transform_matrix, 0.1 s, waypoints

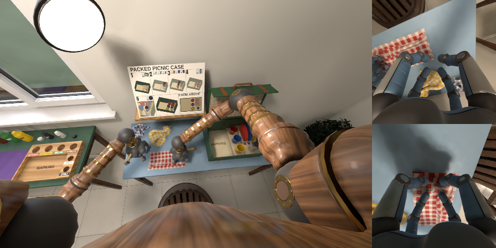R 416 -1 35, 0 0 -100, -69 72 0, 45, tips 0 -33 179, 32 0 179, 0 32 179, -32 0 179. L 443 265 139, 0 0 -100, -40 91 0, 36, tips 0 28 179, 28 0 179, 0 -28 179, -28 0 179. Base. Camera 105 -7 1006, 53 -7 -84, -13 -99 0
right matrix: -0.719 -0.695 0.002 0.416 -0.695 0.719 -0.002 -0.001 0.000 -0.003 -1.000 0.035; gripper: 0.045; thumb: 0.000 -0.033 0.179; index: 0.032 0.000 0.179; middle: 0.000 0.032 0.179; ring: -0.032 0.000 0.179
left matrix: -0.915 -0.404 0.000 0.443 -0.404 0.915 0.000 0.265 0.000 0.000 -1.000 0.139; gripper: 0.036; thumb: 0.000 0.028 0.179; index: 0.028 0.000 0.179; middle: 0.000 -0.028 0.179; ring: -0.028 0.000 0.179
base: 0.000 0.000 0.000

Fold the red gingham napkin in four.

right matrix: -0.726 -0.688 -0.002 0.416 -0.688 0.726 0.000 -0.002 0.002 0.002 -1.000 0.037; gripper: 0.046; index: 0.033 0.000 0.179; middle: 0.000 0.033 0.179; ring: -0.033 0.000 0.179
left matrix: -0.912 -0.410 -0.004 0.442 -0.410 0.912 -0.003 0.265 0.004 -0.001 -1.000 0.139; gripper: 0.035; thumb: 0.000 0.027 0.179; index: 0.027 0.000 0.179; middle: 0.000 -0.027 0.179; ring: -0.027 0.000 0.179
base: 0.000 0.000 0.001
